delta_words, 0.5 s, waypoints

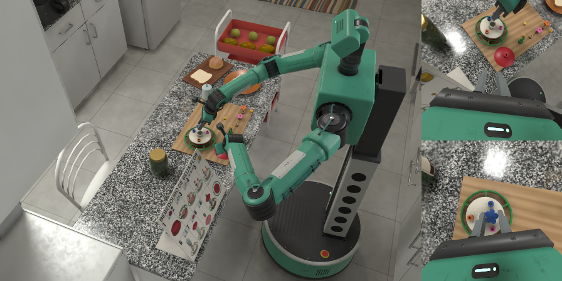R -78 1548 1466, -42 91 2, 3 -1 100, 29. L 33 1447 1219, -21 82 53, 92 -1 38, 22. Base. Camera 1647, -1 75 66, 100 1 0

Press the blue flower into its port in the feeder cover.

R left 24 down 4 away 1 close 1 L right 0 B500500500
